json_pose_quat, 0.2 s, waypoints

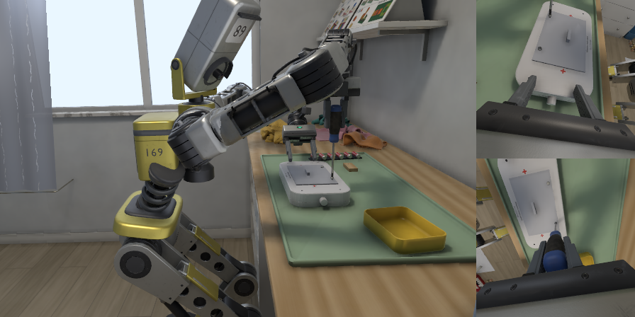R 411 -57 211, 0 1 -100, 100 4 0, 29. L 367 142 63, 0 -75 -66, -100 0 0, 70. Base. Camera 136 -999 383, 1 96 -27, 100 -2 -2
{"right": {"position": [0.411, -0.057, 0.211], "rotation": [0.001, -0.694, -0.720, -0.003], "gripper": 0.029}, "left": {"position": [0.367, 0.142, 0.063], "rotation": [0.293, 0.642, -0.646, 0.292], "gripper": 0.070}, "base": [0.000, 0.000, 0.000]}

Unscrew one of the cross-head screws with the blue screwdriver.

{"right": {"position": [0.411, -0.058, 0.209], "rotation": [0.002, -0.488, -0.873, 0.003], "gripper": 0.000}, "left": {"position": [0.367, 0.142, 0.055], "rotation": [0.288, 0.644, -0.648, 0.286]}}
